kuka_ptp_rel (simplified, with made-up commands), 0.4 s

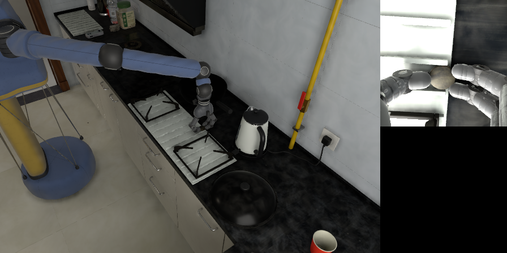R joints 95 49 -127 35 -73 28 75, 834 -855 6, -1 0 -100, 100 8 -1, 27, tips 0 -29 157, 15 21 160, -15 19 160. Torso joints 661. Base. Camera 208 -1867 1114, 35 65 -68, 88 -48 -1

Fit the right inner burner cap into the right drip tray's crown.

PTP_REL {A1 0.63, A2 0.26, A3 0.08, A4 0.57, A5 -0.44, A6 -0.38, A7 0.01}
GRIP(11.0)
SET_middle({middle_x 0.0, middle_y -1.0, middle_z -0.4})
